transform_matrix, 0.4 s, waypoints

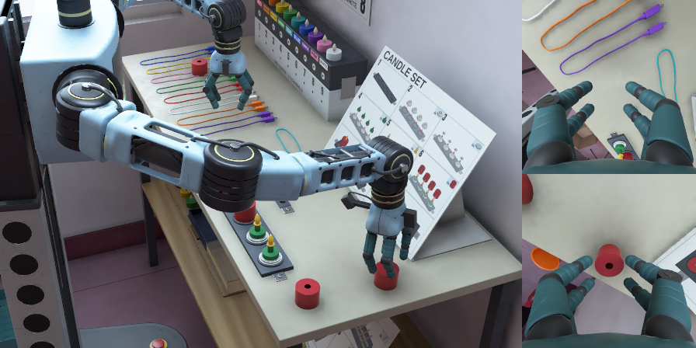R 600 -311 57, 8 -7 -99, 62 78 0, 43, tips 18 -30 131, 19 30 131, -19 30 131, -19 -30 131. L 358 255 111, 0 0 -100, 97 -23 0, 44, tips 19 30 131, 19 -30 131, -19 -30 131, -19 30 131. Base. Camera 207 -1400 1015, 11 82 -56, 99 -14 0
right matrix: -0.777 0.625 0.080 0.600 0.621 0.781 -0.066 -0.311 -0.103 -0.001 -0.995 0.057; gripper: 0.043; thumb: 0.018 -0.030 0.131; index: 0.019 0.030 0.131; middle: -0.019 0.030 0.131; ring: -0.019 -0.030 0.131
left matrix: 0.227 0.974 -0.001 0.358 0.974 -0.227 -0.001 0.255 -0.001 -0.001 -1.000 0.111; gripper: 0.044; thumb: 0.019 0.030 0.131; index: 0.019 -0.030 0.131; middle: -0.019 -0.030 0.131; ring: -0.019 0.030 0.131
base: 0.000 0.000 0.000

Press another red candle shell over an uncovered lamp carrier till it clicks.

right matrix: -0.780 0.621 0.082 0.601 0.617 0.784 -0.067 -0.309 -0.107 -0.002 -0.994 0.031; gripper: 0.036; thumb: 0.018 -0.024 0.131; index: 0.019 0.025 0.131; middle: -0.019 0.025 0.131; ring: -0.019 -0.024 0.131
left matrix: 0.227 0.974 -0.001 0.358 0.974 -0.227 0.004 0.255 0.004 -0.002 -1.000 0.110; gripper: 0.043; thumb: 0.019 0.029 0.131
